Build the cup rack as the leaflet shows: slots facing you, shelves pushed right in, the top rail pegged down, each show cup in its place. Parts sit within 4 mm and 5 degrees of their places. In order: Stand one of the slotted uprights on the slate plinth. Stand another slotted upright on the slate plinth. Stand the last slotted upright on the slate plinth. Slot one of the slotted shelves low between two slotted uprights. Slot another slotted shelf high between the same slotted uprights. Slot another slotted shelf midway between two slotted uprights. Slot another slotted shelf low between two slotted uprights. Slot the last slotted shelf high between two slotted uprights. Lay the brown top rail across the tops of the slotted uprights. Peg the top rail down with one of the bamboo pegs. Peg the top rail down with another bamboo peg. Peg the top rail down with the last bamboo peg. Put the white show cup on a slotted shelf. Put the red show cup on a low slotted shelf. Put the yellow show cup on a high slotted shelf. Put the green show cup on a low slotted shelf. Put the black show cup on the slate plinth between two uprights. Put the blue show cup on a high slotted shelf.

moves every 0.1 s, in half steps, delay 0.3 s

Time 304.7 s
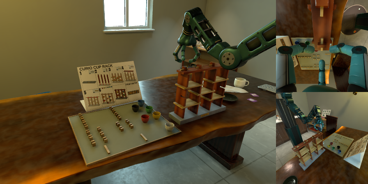C523 R563559498500600499497499400051t500466640i529517640m471517640e597539439

Rt500483498i518510498m482510498
hold
Ri505503499m495503499
Rt500499500
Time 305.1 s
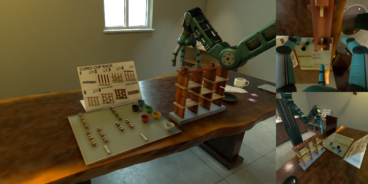C523 R563559498500600499497499400138t500421653i566538654m434538654e597539439

hold
Rt500506500i497498500m503498500
R490498495498506504500t500513500i492495500m508495500
R477496490497512508500t500512500i489494500m511494500
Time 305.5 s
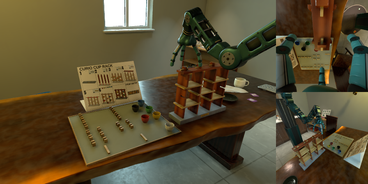C523 R563559498500600499497499400148t500415652i573542652m427542652e597539439

R461494485493518515500t500509500i490494500m510494500
R450492480491524519500t500506500i490494500m510494500
R446494478492528521500t500505500i490494500m510494500
R448498478490530523500t500505500i490494500m511494500
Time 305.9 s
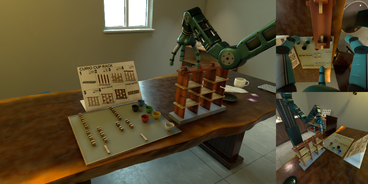C523 R560558497496600498492498400130t500428653i564537653m436537652e595537439

R452504478490530523500t500505500i490494500m510494500
R458508477490530521500t500507500i490494500m511494500
R462514479487530519500t500508500i490494500m511494500
R464516481487530519500t500509500i490494500m510494500
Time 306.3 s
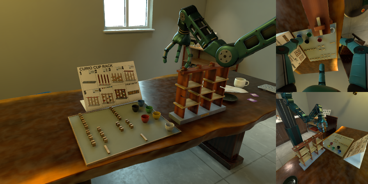C523 R548557492479597494472488405107t500435653i552530652m448530652e592536438

R468520480487530519500t500509500i490494500m510494500
R473524482487530519500t500509500i490494500m510494500
R477528484487530519500t500509500i490494500m510494500
R479530484487530519500t500512500i489494500m510494500
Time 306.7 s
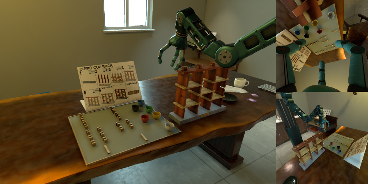C523 R539560487463593492454475415083t500444653i541524653m460523652e591537436

R481532485487532517500t500512500i489494500m510494500
R483534485487532517500t500512500i489494500m510494500
R485536485487532517500t500512500i494497500m505497500
R489536487487530517500t500513500i495497500m505497500
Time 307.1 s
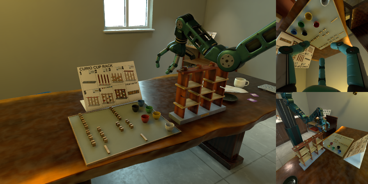C523 R534566484449586494441460430056t500457653i529517653m472516653e594541433

R493538486485530515500t500513500i497498500m503498500
R495538488485532515500t500504499i493496498m507496498
R495540488485532515500t500512495i481489491m519489491
R497540488487532515500t500502499i498499499m502499499
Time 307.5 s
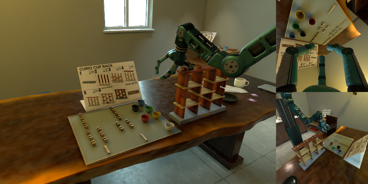C523 R530574481438578499433446450034t500472653i521512653m479512653e597546429

R499540486487532515500t500510497i492495496m508495496
R501538486485532515500t500497503i510506505m490506505
R503538488485532513500
R505540488485532513500
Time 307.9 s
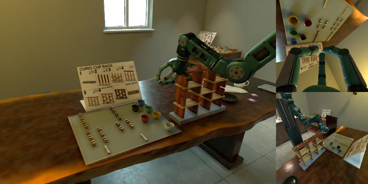C523 R529582479430571508430434473012t500481650i510506649m490506649e602550424

R507538487485532515500
R507538487485532515500i501501500
R507536487485532513500
R509536485485530513500
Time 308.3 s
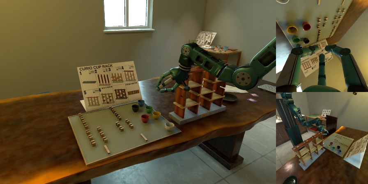C523 R530591476426565517434425498025t500479653i518510653m482510653e607555419

R511534485485532513500
R511534487485532513500
R511532487485532513500
R511534487485532513500
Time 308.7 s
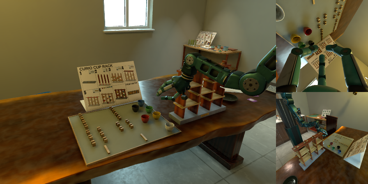C523 R531598474425560528444420521026t500479653i518511653m481511653e612558414

R511530487485532515500
R513530487485530515500
R515528487483530513500
R515528487483532513500
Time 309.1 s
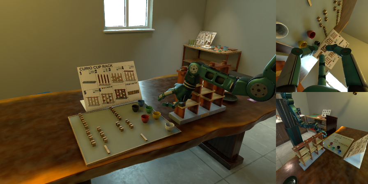C523 R534605471428556540460419542026t500479653i518511653m481511653e616561409

R515528487485532513500
R515528487485530513500
R515526485483530513500
R515526485483532513500
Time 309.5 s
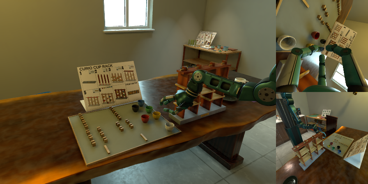C523 R537611469433554550481422559026t500479653i518511653m481511653e621562404

R515526487483532513500
R515526487483530513500
R515524487483530513500
R517524485483530513500
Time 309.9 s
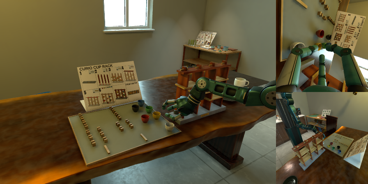C523 R540617466440555559503429570026t500479653i518511653m481511653e624563400

R515524483483530513500
R515524483483530513500
R515524485483532513500
R515524485483530513500
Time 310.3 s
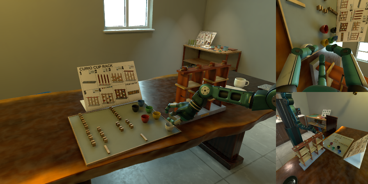C523 R544623463449557564527440575026t500479653i518511653m481511653e627564397

R515522483483528511500
R513518487485524511500
R507514489489518509500
R506510494492512505500
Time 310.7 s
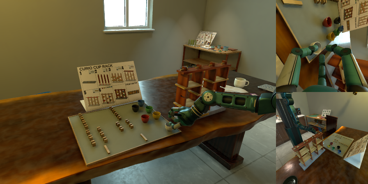C523 R547628460458561567549453573026t500479653i518511653m481511653e630564395

hold
hold
hold
hold
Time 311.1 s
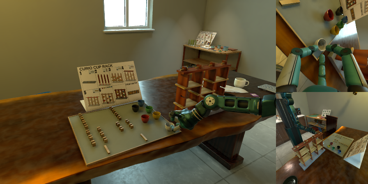C523 R549631458463564567560461570026t500479653i518511653m481511653e631565394

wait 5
R500518504
R498534506500500502500
R497536508
R495532508
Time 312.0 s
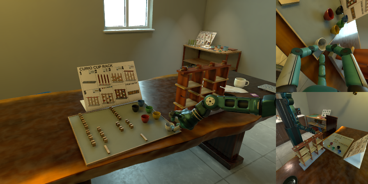C523 R549632458463564567560461570026t500479653i518511653m481511653e630565394

R495530508
R496526506
R498516504
hold
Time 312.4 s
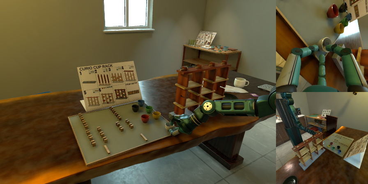C523 R548639460463564567561462570026t500479653i518511653m481511653e626564398

hold
Rt500504500i497499500m503498500
Rt500506500i496497500m505497500
hold
Rt500506500i495497500m505497500
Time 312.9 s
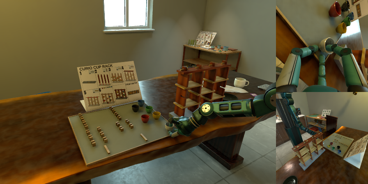C523 R548641461463564567560462570026t500479653i518511653m482511653e624564399

Rt500506500i495497500m505497500
Rt500506500i495497500m505497500
Rt500506499i495497499m505497499
Rt500502499i497498499m502499499
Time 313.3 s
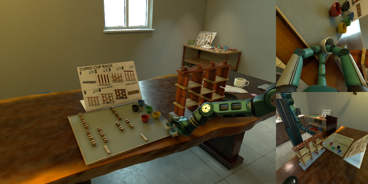C523 R548642460463564567560462570014t500486653i514508653m487508653e624564399

Rt500504497i494497496m505497496
Rt500503498m504498497
R500496500t500504498i494497497m505497498
R500482500m503498499
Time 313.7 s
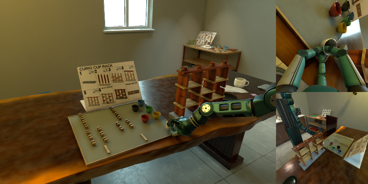C523 R548642460463564567560462570005t500490653i511506653m491505653e624564399

R502464500
R504446500
R512436503
R543436511498498502500
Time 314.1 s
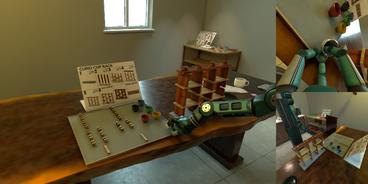C523 R548639460463564567560462570003t500491652i510506652m492505652e626564397

R576444518496498502500
R594450525498498500500
R598454529498498498500
R597458533
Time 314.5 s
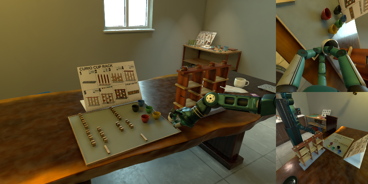C523 R554626462462565566560463571003t500491652i509505652m492505652e634565391

R595460537
R595462541502502498500
R594464545502504498500
R592464549504504500500
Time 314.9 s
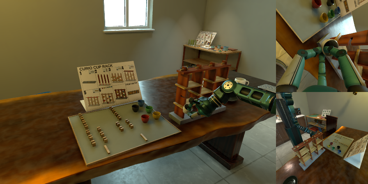C523 R575616468461566564559464573002t500491652i509505652m492505652e638565385

R592464553506504500500
R592464553506504502500
R588466554506504502500
R576470550504502502500
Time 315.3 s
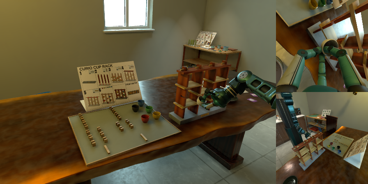C523 R595608477462565566560463571002t500491652i509505652m492505652e635565387

R556474548504500502500
R524486546
R497500540i495496497
R490504523
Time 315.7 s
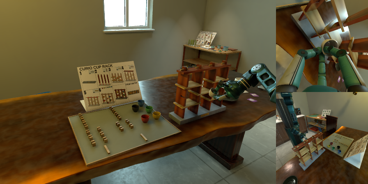C523 R613601488462562569561461569002t500491652i509505652m492505652e636565397

R494500506
hold
hold
hold
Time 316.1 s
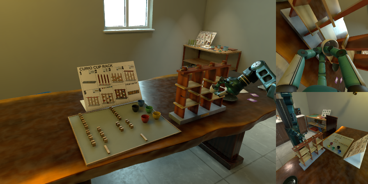C523 R613601495462561569561461569002t500491652i509505652m492505652e637564402

hold
Ri495496497
Ri495496497
Ri495496497
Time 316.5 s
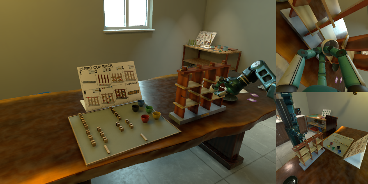C523 R613600494462561569561461569002t500491652i509505652m492505652e637564402

Ri495496497m502499499
R500500500i495496497
Ri495496497
R498500502i495495497
R491502515i495495497
R484502527i495495497
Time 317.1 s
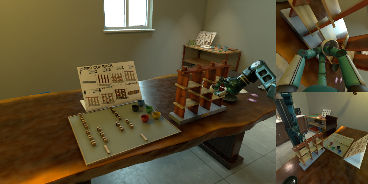C523 R613600494462561569561461569002t500491652i509505652m492505652e637564402

R480502534500502498500i496496497
R482502531i496496497
R484502529i496496497
R486500525i495495497
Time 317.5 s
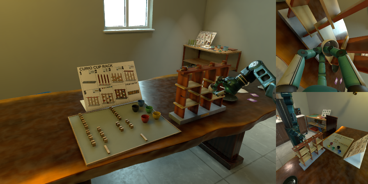C523 R611601498462561569561461568002t500491652i509505652m492505652e637563406

R486500525i495495497
R486500523i495495497
R490502521i496495497
R493504513t500503499i497497498
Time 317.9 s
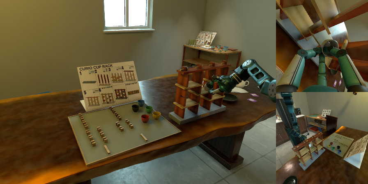C523 R608601504463562569562460568002t500491652i509505652m492505652e636562411

R496504506t500501500i499499500m501500500
Rt500499500i501500500m499500500
Rt500498500i501501500m499501500
Rt500498500i501501500m498501500
